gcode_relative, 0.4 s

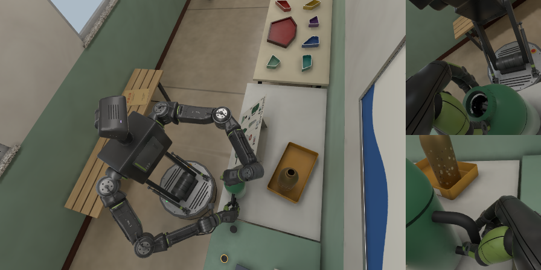R 524 40 93, -21 69 -70, 96 29 -1, 2, tips 15 34 124, 16 60 126, 6 44 74, -9 40 66, -21 39 60. L 486 128 261, 1 -1 -100, 91 42 0, 51, tips 16 -12 124, 24 -78 125, 7 -78 125, -10 -43 56, -22 -42 51. Base. Camera 701 -77 1327, -40 28 -87, 83 52 -21

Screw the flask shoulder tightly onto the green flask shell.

T1 G91 G1 X0.0 Y0.0 Z0.0 A0.0 B0.0 C0.0 S1.6
T2 G91 G1 X0.0 Y0.0 Z0.0 A0.0 B0.0 C0.0 S74.3
T2 M100 (thumb) -0.6 20.6 1.0
T2 M100 (index) 0.5 -16.5 0.4
T2 M100 (middle) -0.4 -18.4 1.1
T2 M100 (ring) 0.8 1.4 3.5
T2 M100 (little) -0.4 1.1 2.0
